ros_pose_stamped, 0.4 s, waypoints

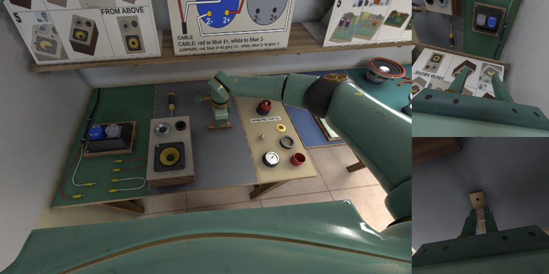R 526 -92 39, 0 0 -100, 100 2 0, 18. L 578 422 473, 23 -11 -97, 3 99 -11, 53. Base. Head -5 59. Camera 127 -6 596, 51 -4 -86, -9 -100 0
right_pose: {position: {x: 0.5263, y: -0.0917, z: 0.0389}, orientation: {x: 0.701, y: 0.713, z: 0.001, w: 0.001}}
right_gripper: {position: 0.0178}
left_pose: {position: {x: 0.5782, y: 0.4217, z: 0.4729}, orientation: {x: 0.006, y: 0.991, z: -0.054, w: 0.118}}
left_gripper: {position: 0.0535}
base: {forward: 0.0000, left: 0.0000, turn_left: 0.000}
head: {pan: -0.085, tilt: 1.036}

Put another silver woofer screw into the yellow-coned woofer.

right_pose: {position: {x: 0.5265, y: -0.0915, z: 0.0359}, orientation: {x: 0.701, y: 0.713, z: 0.001, w: 0.001}}
left_pose: {position: {x: 0.5781, y: 0.4219, z: 0.4729}, orientation: {x: 0.007, y: 0.991, z: -0.054, w: 0.119}}
base: {forward: 0.0001, left: 0.0002, turn_left: 0.000}
